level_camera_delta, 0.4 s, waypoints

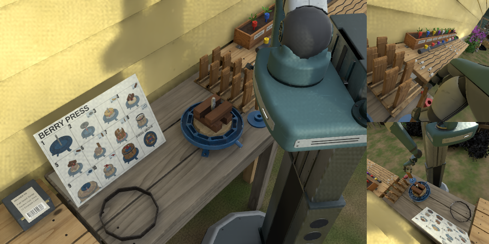R 285 955 1100, -26 95 20, 47 -6 88, 27, tips 15 17 124, 15 74 125, 6 44 70. Base. Camera 1153, 0 73 68, 100 1 0

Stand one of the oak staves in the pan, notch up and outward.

R443489425490462486485t500503500i500497500m500500500 B500500500
